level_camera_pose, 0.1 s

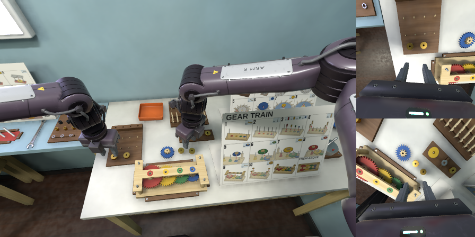R 43 536 348, 0 100 0, 65 0 76, 37. L -256 543 304, 0 100 1, 100 0 -5, 36. Base. Head -6 49. Camera 667, 0 75 66, 100 0 0
R511634337500600500565500576037 L436636326500600501600500495036 B500500500 E500500

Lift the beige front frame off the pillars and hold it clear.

R502633325500600500532500595046 L433636322500600500600500510046
